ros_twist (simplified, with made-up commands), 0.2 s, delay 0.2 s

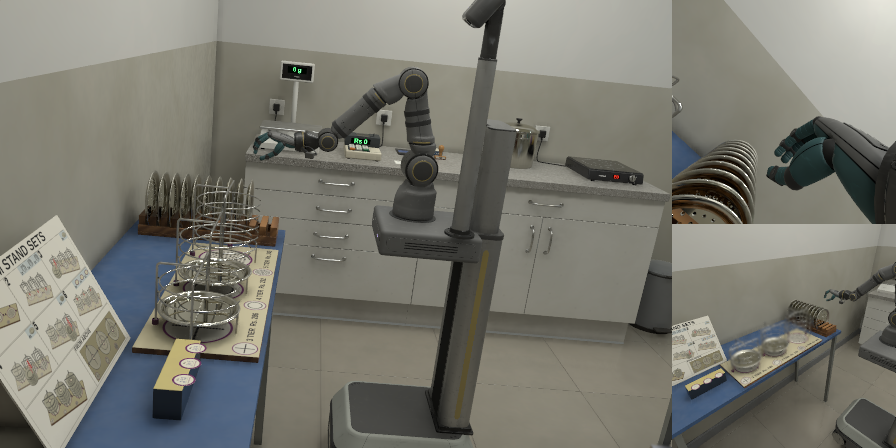R 559 -5 1098, 69 0 -72, 72 1 69, 14, tips 13 26 104, 17 53 105, 4 53 105. Base. Camera 412 2054 1511, -5 -96 -29, -99 2 10

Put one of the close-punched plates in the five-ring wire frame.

twist: {linear: {x: -0.007, y: -0.004, z: -0.188}, angular: {x: 0.00, y: 0.04, z: 0.00}}
gripper: {position: 0.015}
thumb: {thumb_x: 0.000, thumb_y: 0.000, thumb_z: 0.000}
index: {index_x: 0.000, index_y: 0.000, index_z: 0.000}
middle: {middle_x: 0.000, middle_y: 0.000, middle_z: 0.000}
cmd_vel: {linear: {x: 0.000, y: 0.000}, angular: {z: 0.00}}
